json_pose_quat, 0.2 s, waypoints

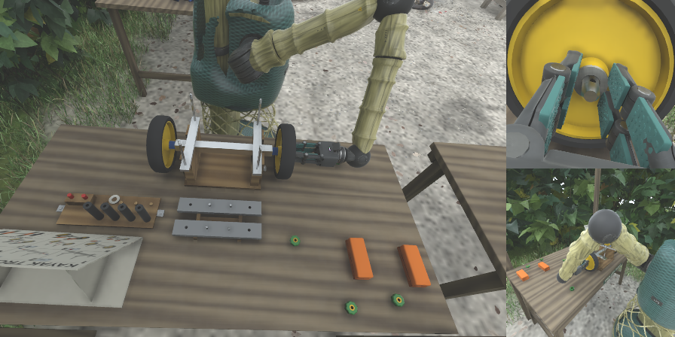R 374 -510 112, -94 -34 0, -34 94 0, 29. Base. Camera 376 -1086 768, -14 56 -82, 93 35 8
{"arm": {"position": [0.374, -0.510, 0.112], "rotation": [0.696, 0.121, -0.697, 0.122], "gripper": 0.029}, "base": [0.000, 0.000, 0.000]}

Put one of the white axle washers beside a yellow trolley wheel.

{"arm": {"position": [0.373, -0.511, 0.112], "rotation": [0.696, 0.121, -0.697, 0.123], "gripper": 0.041}}
